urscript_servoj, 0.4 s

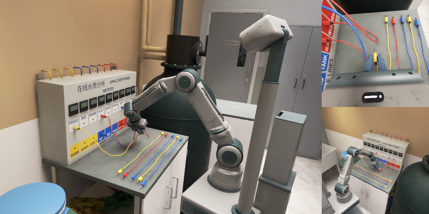R joints -19 31 -4 98 -44 59 115, 602 6 81, 17 -60 -78, -96 -29 1, 14. Torso joints 445. Base. Camera -224 942 605, 57 -77 -28, -79 -61 7
servoj([-0.3230, 0.5496, -0.0701, 1.7163, -0.7724, 1.0236, 2.0063])
rq_move(223)
set_torso([0.445])
set_base([0.000, 0.000, 0.0000])

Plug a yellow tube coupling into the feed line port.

servoj([-0.2975, 0.4129, -0.0020, 1.7491, -0.7862, 0.9464, 1.7397])
rq_move(255)
set_base([0.000, 0.000, 0.0002])
